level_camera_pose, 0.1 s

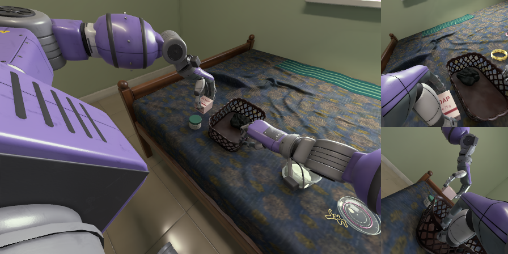R 181 386 308, -14 87 47, -60 -45 66, 0, tips 15 36 125, 22 51 126, 4 52 124, -13 54 121. L 57 329 446, 12 96 -26, -70 -10 -70, 48, tips 16 -10 125, 20 -73 125, 4 -74 126, -13 -74 121. Camera 461, 0 72 69, 100 0 0
R545597327486587547440455566000t500500500i500500500m500500500r500500500 L514582361512596474430490430048t500500500i500500500m500500500r500500500

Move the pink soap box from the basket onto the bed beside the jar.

R545597327485587547440455566000t501513496i500496499m500499500r500497499 L504585370510596474426489433033t499483498i500509498m500506499r500501499
